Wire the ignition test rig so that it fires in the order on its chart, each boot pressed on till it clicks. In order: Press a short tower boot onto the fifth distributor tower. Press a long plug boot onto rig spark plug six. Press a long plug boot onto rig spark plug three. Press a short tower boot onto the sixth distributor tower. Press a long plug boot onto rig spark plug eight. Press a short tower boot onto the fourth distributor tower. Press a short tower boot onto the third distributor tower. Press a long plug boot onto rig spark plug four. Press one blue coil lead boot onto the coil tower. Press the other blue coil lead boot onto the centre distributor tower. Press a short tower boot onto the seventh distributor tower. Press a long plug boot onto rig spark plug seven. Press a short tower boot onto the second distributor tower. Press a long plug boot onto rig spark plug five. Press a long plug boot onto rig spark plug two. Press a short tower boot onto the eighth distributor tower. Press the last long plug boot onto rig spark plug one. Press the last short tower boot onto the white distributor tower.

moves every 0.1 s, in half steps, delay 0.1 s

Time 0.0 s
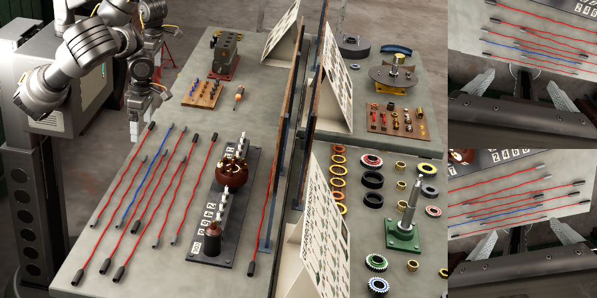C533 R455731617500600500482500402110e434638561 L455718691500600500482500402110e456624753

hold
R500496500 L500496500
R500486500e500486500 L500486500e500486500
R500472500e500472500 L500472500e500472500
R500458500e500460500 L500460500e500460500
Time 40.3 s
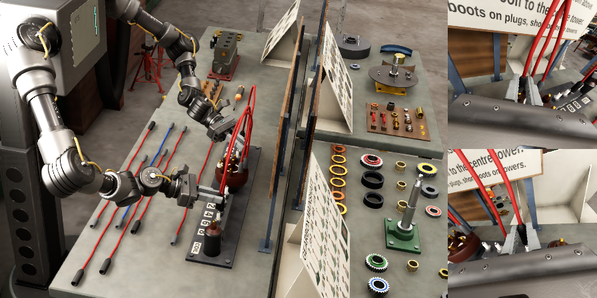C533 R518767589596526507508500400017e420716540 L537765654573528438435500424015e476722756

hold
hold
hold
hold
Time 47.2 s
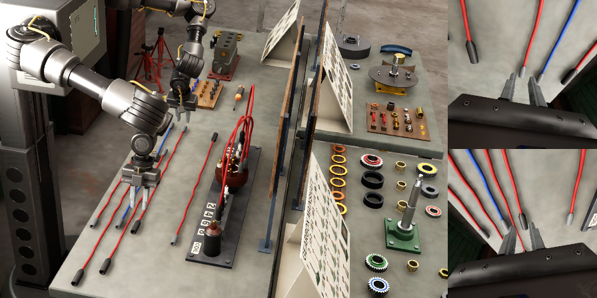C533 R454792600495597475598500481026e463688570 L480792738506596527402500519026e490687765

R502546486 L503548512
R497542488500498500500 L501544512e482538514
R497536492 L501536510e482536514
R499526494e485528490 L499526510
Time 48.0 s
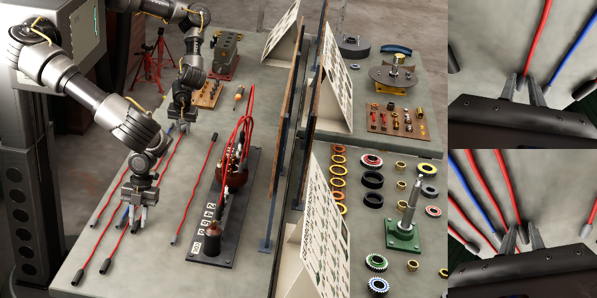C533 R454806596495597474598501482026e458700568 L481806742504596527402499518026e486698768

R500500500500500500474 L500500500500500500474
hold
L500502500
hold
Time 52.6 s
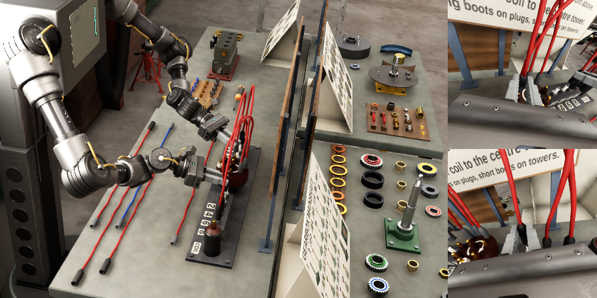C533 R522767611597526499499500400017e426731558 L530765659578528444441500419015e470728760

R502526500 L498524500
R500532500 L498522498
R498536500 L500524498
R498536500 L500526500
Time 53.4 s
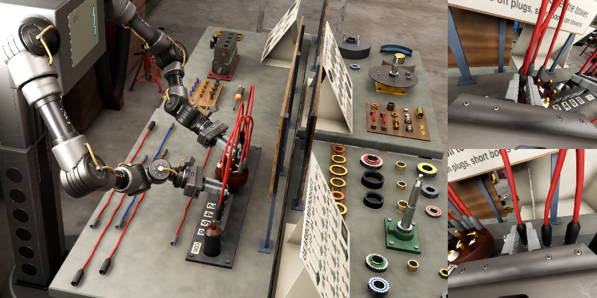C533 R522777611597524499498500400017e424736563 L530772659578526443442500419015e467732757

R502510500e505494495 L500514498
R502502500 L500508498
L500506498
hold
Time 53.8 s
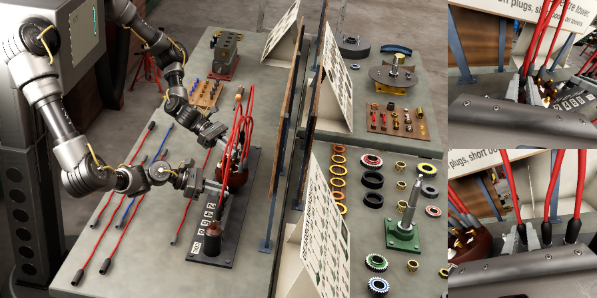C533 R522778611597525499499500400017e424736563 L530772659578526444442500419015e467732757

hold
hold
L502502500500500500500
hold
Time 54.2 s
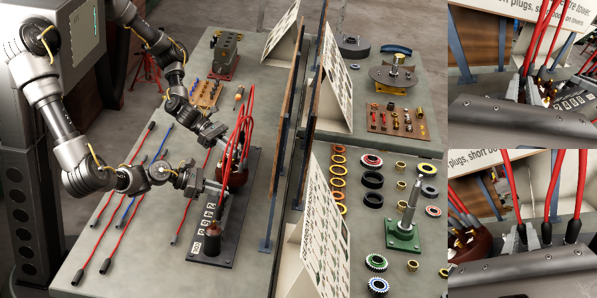C533 R522778611597526499499500400017e425735563 L530772659578527444442500419015e467732757

hold
hold
hold
L500500500
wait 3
R502502500500500500510 L500500500500500500510
R502502500500500500509 L502500500500500500508
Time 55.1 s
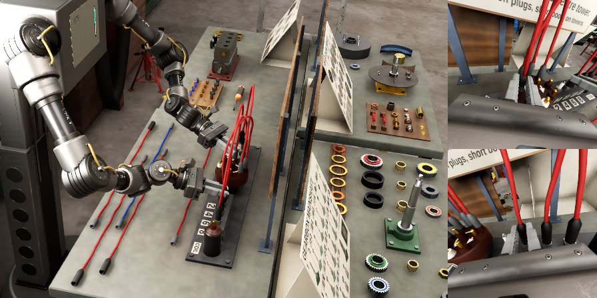C533 R522778611597526499499500400017e424735563 L530772659578527444442500419015e467732757

hold
hold
R488496501 L489500507502500502500
R452488500 L461492528
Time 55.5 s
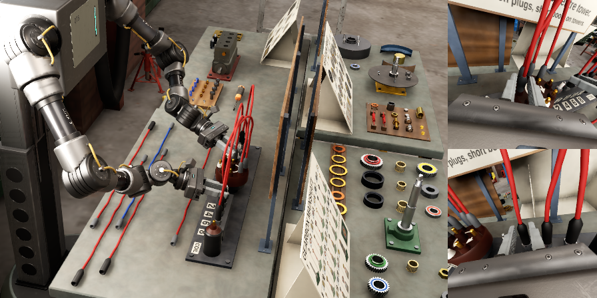C533 R522779611597526499499500400026e425735563 L530772659578527444442500419023e467732757

R415482500498496504500 L430486548506502503500
R397478502488488515500e460482443 L410484562517510508500e488476583
R397482502479480526500e470462430 L410484564529518511503e503450591
R411490500472472533500e481444423 L424492562539524515500
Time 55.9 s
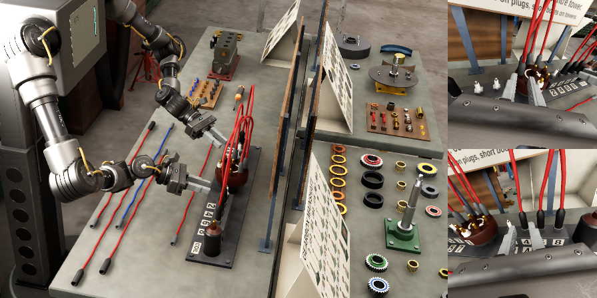C533 R506775611595532502504495400026e418735556 L516770669575535443438504421023e464731768

R426498497470468537500e490432426 L439502559544526517500
R434504494469468539500 L448510564546526519500
R436510495469468541500 L449516573546528519500
R434512494469468541500e530408449 L453520579546528517500
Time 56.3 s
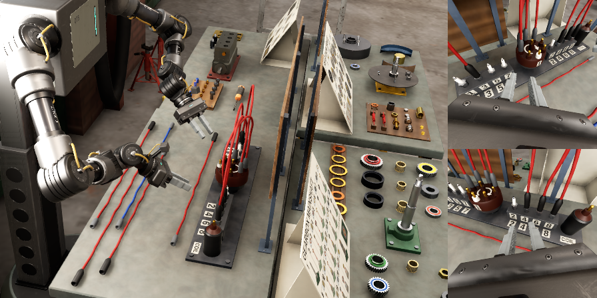C533 R491775611582556512528479406026e415722542 L504770681559559445424517437026e468716783

R436512493469468539500e558396467 L455520579544526517500
R439514489470470537500e578396487 L459522578542524517500
R443514485470472537500e587410510 L461522574542522519500
R439516485469472539500e597422533 L459522576544524519500
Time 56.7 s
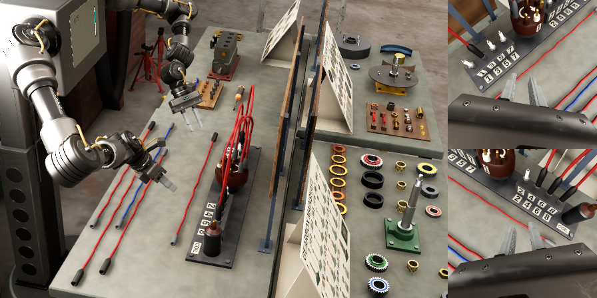C533 R478778610562577513553471420026e424704535 L494774696543579456413524458026e473700790

R435514484467470540500e604432554 L455520579546526519500
R435514484465468540500e605440569 L452522583548526520500
R437514485465468542500 L454522585548526518500
R437514485465470542500 L456522583548526518500
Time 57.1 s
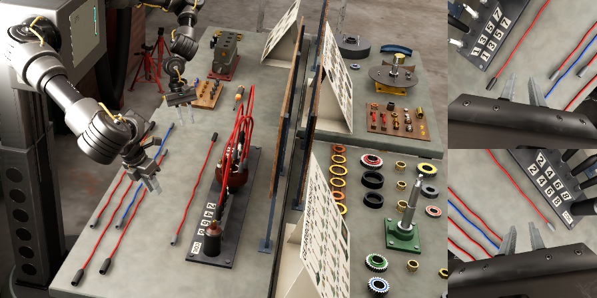C533 R465780608538592506576473441026e442691543 L485778712526594477404522481026e479690787

R437512485465470540500e580466590 L454520581548526520500
R439514487465470540500e574474593 L456520579550526520500
R443516487465470540500 L459522576550526518500
R445522488467472538500 L462528570547524515500e533506425
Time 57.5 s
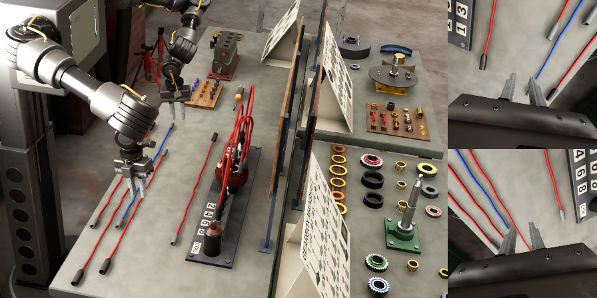C533 R453783605512599490592485464026e457685559 L476783728512599504401512505026e485686778

R449528490470472535500e541510593 L462534566541522515500e527508423
R457532491479482524500e528512572 L469532557529514509500e515512453
R464530494491492511500e511520540 L476530548e499514494
R474520495 L484520530
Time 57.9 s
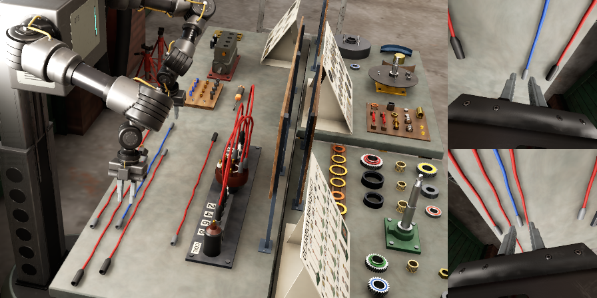C533 R443789603495596473598499480026e465687575 L469789740506596526402501519026e490688765

R488508499 L490508513
L498500502
hold
hold
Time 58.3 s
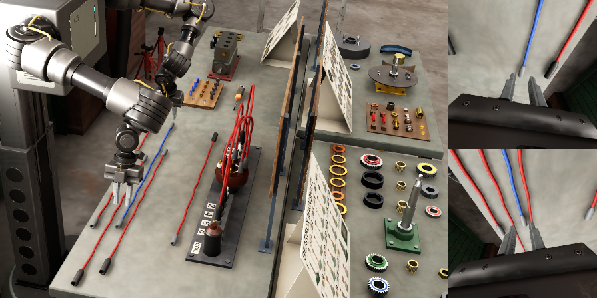C533 R441791603495596473598500481026e465690577 L467791743506596527402500519026e489689767

hold
R496520496 L499522506
R495542489 L501542512500498502500
R494552485 L500552516
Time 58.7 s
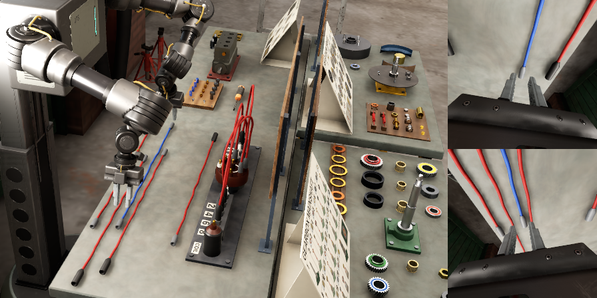C533 R441793602495596473598500480026e465690576 L467794744505596527402500519026e489690767

R496546485 L502548514500498500500
R495538487 L501544512e480536518
R495528487500500500494e484526486 L501536510e477534522
R495516491e487520488 L501526508e482526518
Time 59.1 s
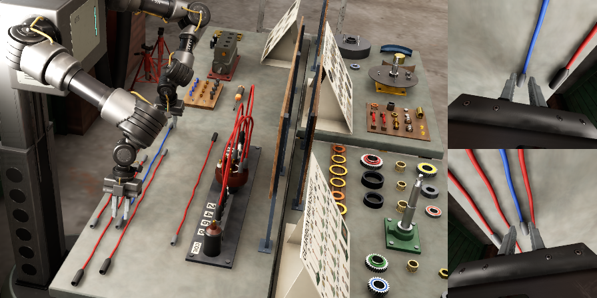C533 R440802600495596473598500480026e461698574 L467803746504596527402499518026e485697771

L501518506
R498504500 L500510502
R500508502
R498512500 L500500500
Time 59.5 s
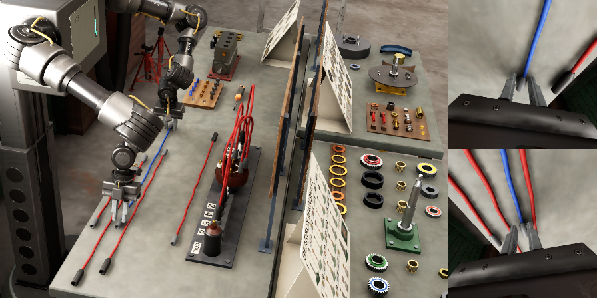C533 R439804599495596473598500480021e460700572 L467806747505596527402500518026e483701773

R498514500
hold
hold
hold
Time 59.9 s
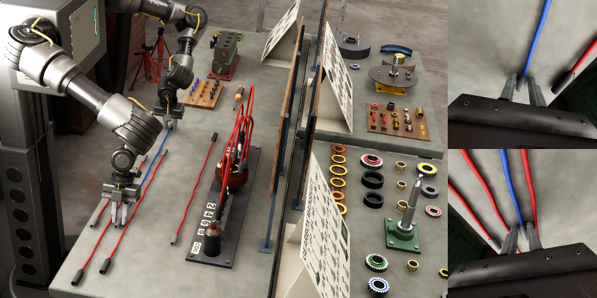C533 R439806599494596473598500480020e459702572 L467806747505596527402500518026e483701773

R500500500500500500480 L500500500500500500474
hold
R500502500
hold
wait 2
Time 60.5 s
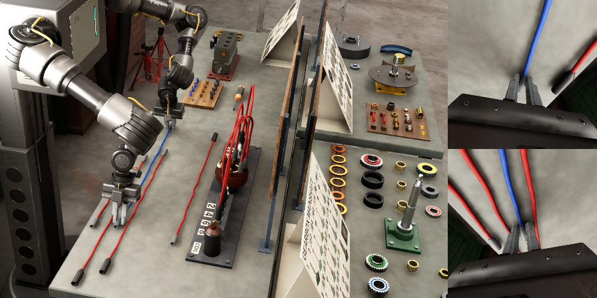C533 R439806599494596473598500480015e459702572 L468806747505596527402500518015e483701773

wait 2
R504464498505504495500 L503464492494496497500
R511430495509508489500 L506430481487492494500
R522420482519518478500 L519420462473484489500
R532436471528526469500e429456365 L527432445464476484500
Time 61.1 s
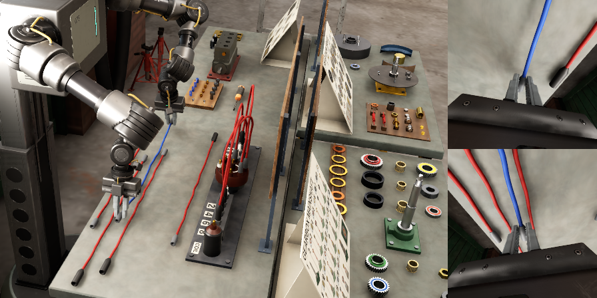C533 R441797598499597477597496477015e459697568 L469798745507597521401504514015e483696776

R541444460532530464500e390466338 L536440432456472481500
R546450455534530464500e363468343 L539444426454472479500
R548452455535530462500 L541448426454472479500
R547450457535530462500 L541448426454472479500
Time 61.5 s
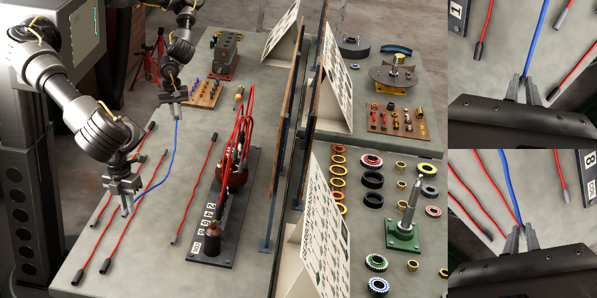C533 R449786590519598497587481455015e441688541 L476786731518598495402518492015e479689788

R547448457533530462500 L541448426454472479500
R550448455533530460500 L541446426454472479500
R550448453533530460500 L541446426454472479500e461522538
R550448451533530460500 L541448424452472478500e458536529
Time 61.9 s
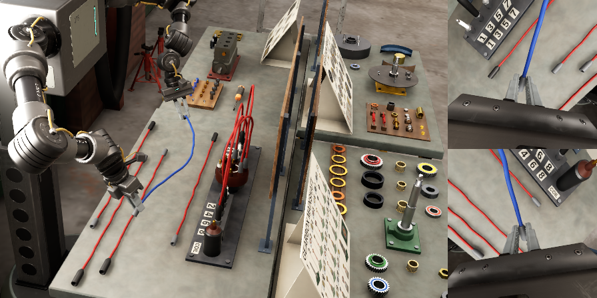C533 R458777582545589511569474432015e409685521 L484775716535589471409525466015e472690797

R553452458533528460500 L544452421452472478500
R557458462533530460500 L546456417452472478500
R562468473533530460500 L549464409454472477500
R565476479533530460500 L552474403454472477500
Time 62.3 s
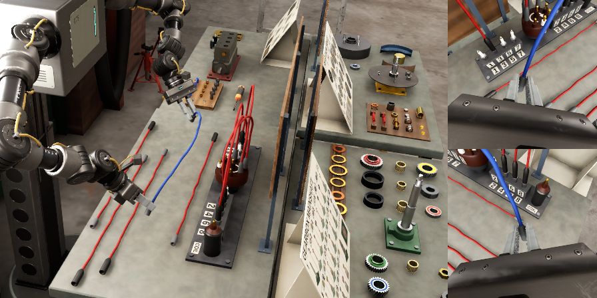C533 R469767574569570517546476415015e390684516 L492766700554571454421522442015e465699799

R568484486535530460500 L552484397454470477500e459646419
R570486488535530460500 L552486395454470477500
R570488490533530462500 L552488395456470477500
R571488492528528465500e545568531 L553490391458472479500
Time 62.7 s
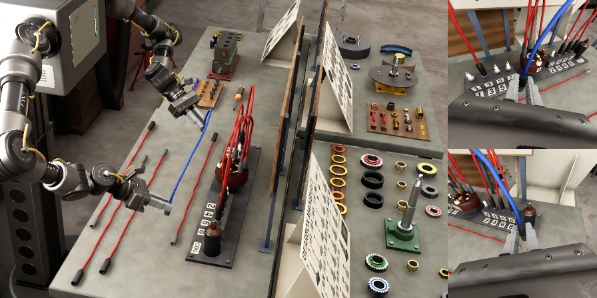C533 R483764571588545515522488403015e391693518 L503762679572546448437511423015e459725785

R577490495521522472500e553554530 L557492392470478484500
R585494496514514482500 L563494393479486490500
R595502501 L573502408
R596508505502502496500 L579510427e539488428
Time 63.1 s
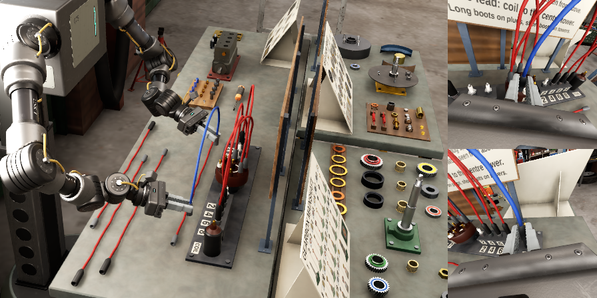C533 R499762569596528507508499400015e401704524 L515760658582528451449500414015e457740759

R582512508 L570512450e536480450
R560510507 L552510468e524486465
R532504506 L526506483e510492481
R510500501 L507504493e505498493
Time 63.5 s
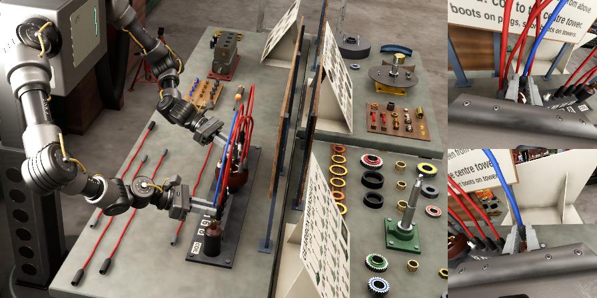C533 R514764570596527507508500400015e411707529 L528763648583528451449500414015e463738747

L498500500500500500500
hold
hold
hold
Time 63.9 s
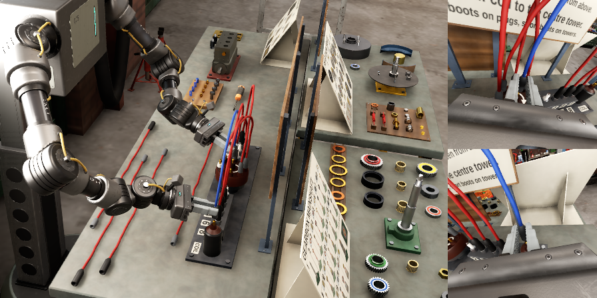C533 R514764570596527507508500400015e412707530 L528763648582528451449500414015e464738747

hold
L500500500
hold
hold
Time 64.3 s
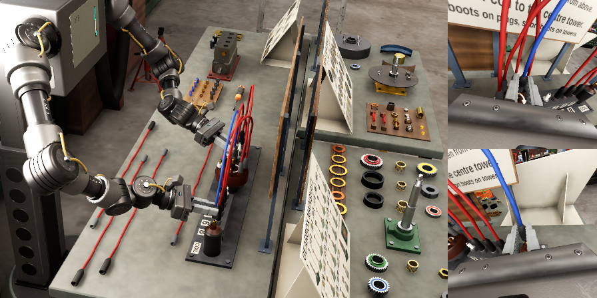C533 R514764570596527507508500400015e412707530 L528763648582528451449500414015e464738747

R502508500 L500510500
R502516500 L500518500
R500522500 L500524500
R500522500 L500522500
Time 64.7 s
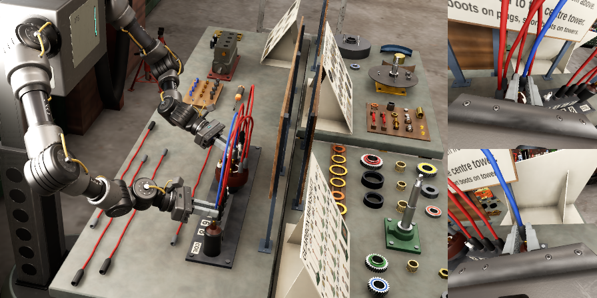C533 R514766570596527507508500400015e412708530 L529765648583528451449500414015e463738746

R500524500 L498524500
R500528502 L500526500
R502532500500500502500 L500532500
R502532500 L500532500
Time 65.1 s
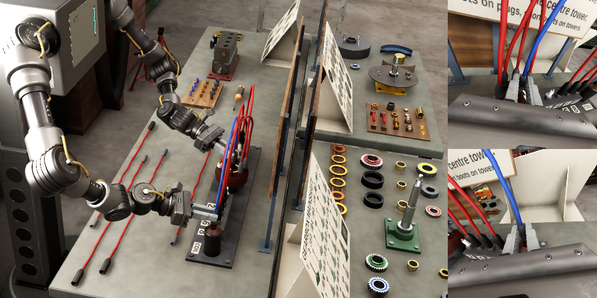C533 R514770570596526507507500400015e413711532 L528769648583526451449500414015e461740745

R502530500 L500530500
R502524500
R502514500 L500514500
R502506500e505488495 L500506500
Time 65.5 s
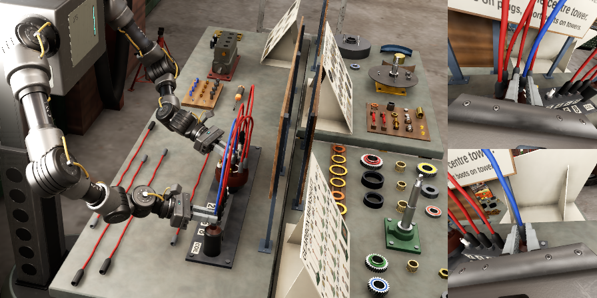C533 R514771570597525507507500400015e413713534 L528770648583525451449500414015e460741744

R502504500
L500504500
hold
hold
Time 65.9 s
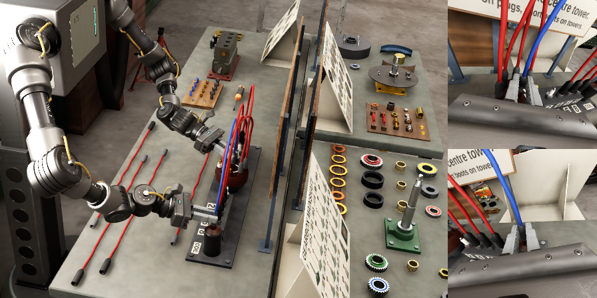C533 R514771570596527507508500400015e413712533 L528770648583527451449500414015e461740745

R500500500500500500500 L500500500500500500500
hold
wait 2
R502500500500500500510 L502500500500500500510
R502500500500500500508 L502500500500500500508
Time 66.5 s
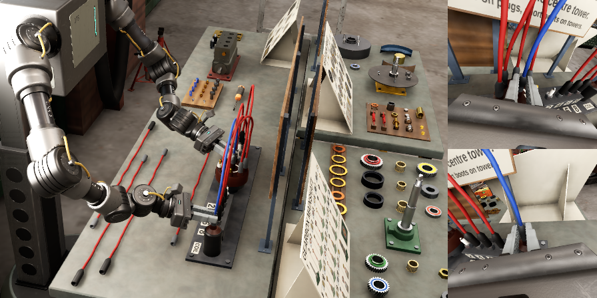C533 R514771570596527507508500400015e413712533 L528770648583527451449500414015e461740745

hold
hold
R484498500500500502500 L485498508502500502500
R444492497 L450492528
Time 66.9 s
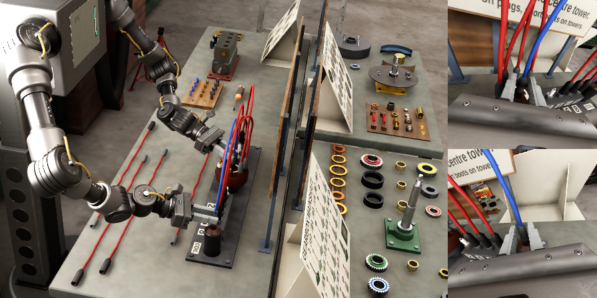C533 R515771570596527507508500400023e413712533 L529770648583527451449500414025e461740745

R408484493495496507500 L420486547508504503500
R388480491486486518500 L403482557521514509500e492490582
R392482491474476529505 L405484555534522516503e512468586
R408494491468470534500 L422494549544528519500e529450580
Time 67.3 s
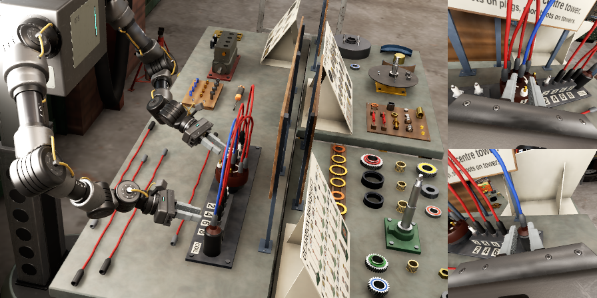C533 R499769569594533509511496401023e403706526 L515768656580533450445504416023e458741755

R428506492468468536500 L439506541546528521500e539440567
R447514492472472533500 L456512533540524519500e551432548
R455514491476476529500 L463514528534522516500e557430529
R459516489477480525500 L465516526531520514500e557432511
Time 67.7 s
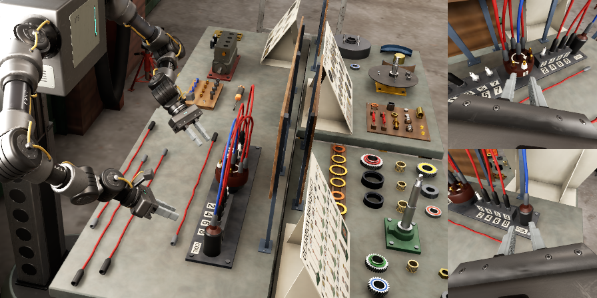C533 R484769568581556517533481408028e394690518 L502768664565557449430518431026e464730769

R461514489479480526500 L467518526531518514500e557436491
R461516491479480526500 L469520527531518514500e560436469
R463516492479480526500 L470518529530520516500e562434451
R455520491474476529500 L466522532538522519500e565438429
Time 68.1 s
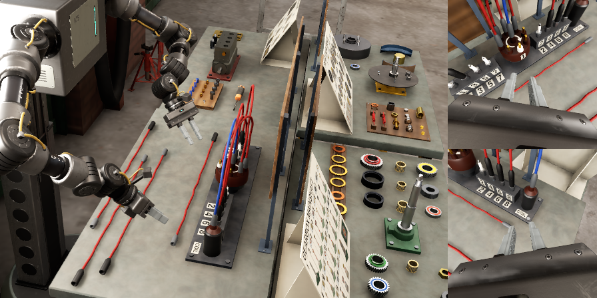C533 R476772566567572518549475417028e392684516 L495771669553572455420524445026e475718768

R447522486470472535500 L459526540546526521500e560438416
R439524485465468540500 L453528543550528522500e560424404
R435524484465468540500 L450528545552530522500e556412400
R437524485465468540500 L452526545554530522500e549406391
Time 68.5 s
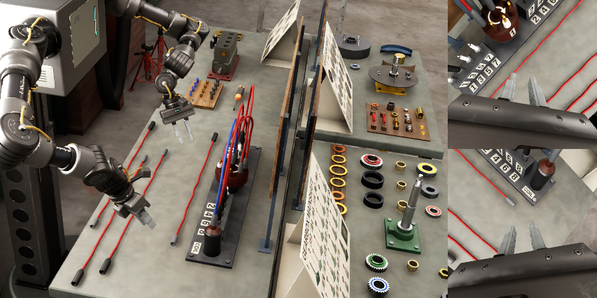C533 R465776563546588512570473434028e396680516 L486776676535588469409525468026e487705754

R437524485463468542500 L450526547554530522500e537410388
R437526485463468542500 L450526545552528522500e524416382
R439524485463468540500e599500536 L453526543552528524500e510430380
R445528486465470540500 L457526539550528522500e495464389
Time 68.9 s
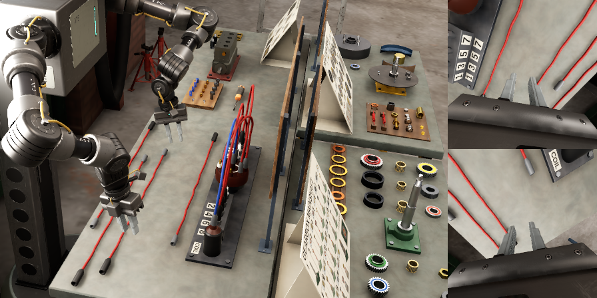C533 R452781560519598497589482457028e409679520 L476781684518598496402518495026e494688733

R451530488467470538500 L460530534546528521500e485490402
R457536491474478529500 L462534530534520516500e481504419
R459538491486488516500 L468536529521512509500e484514448
R468530494493496507500 L475528521
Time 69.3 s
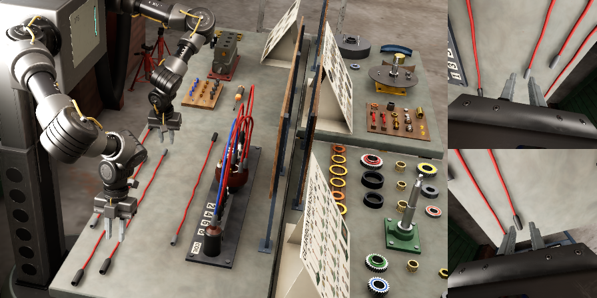C533 R442787557497597477598497478028e427682528 L468787691506597523401502516026e492684714

R484514498
L496502502
hold
hold
